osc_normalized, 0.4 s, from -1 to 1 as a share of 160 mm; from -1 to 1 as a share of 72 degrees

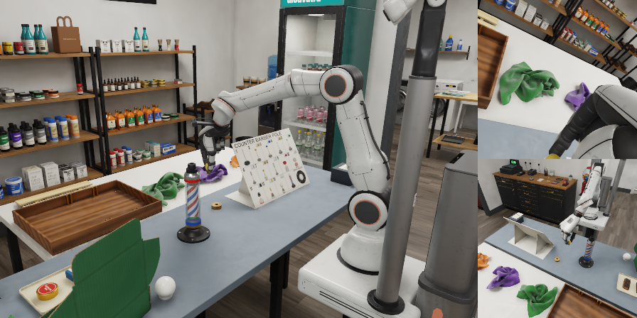R 713 24 225, 0 0 -100, 90 -43 0, 7, tips 22 47 176, 23 86 178, 10 64 89, -15 61 79, -31 59 72. Base. Camera -293 992 714, 63 -71 -32, -75 -66 1

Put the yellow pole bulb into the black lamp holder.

[-0.141, 0.293, 0.316, 0.004, 0.001, 0.219, 1.00, 0.000, 0.000, 0.000, 0.000, 0.000, 0.000, 0.000, 0.000, 0.000, 0.000, 0.000, 0.000, 0.000, 0.000, 0.000, 0.000, 0.000, 0.000]
